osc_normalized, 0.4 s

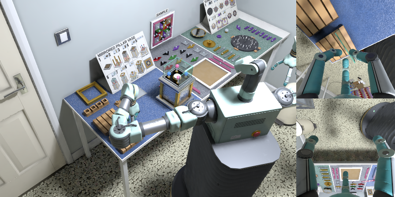R 304 -451 255, 0 0 -100, 0 100 0, 142, tips 0 -82 147, 71 41 147, -71 41 147. L 261 495 114, 1 0 -100, 50 -87 0, 21, tips 0 19 147, 16 -10 146, -16 -9 146. Base. Camera -705 610 1329, 67 -15 -73, -21 -98 1

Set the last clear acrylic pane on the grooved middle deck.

[0.000, 0.000, 0.000, 0.000, 0.000, 0.000, -1.00, 0.000, 0.000, 0.000, 0.000, 0.000, 0.000, 0.000, 0.000, 0.000, -0.009, -0.006, -0.076, 0.000, 0.000, 0.000, 0.69, 0.000, 0.000, 0.000, 0.000, 0.000, 0.000, 0.000, 0.000, 0.000, 0.000, 0.000, 0.000]
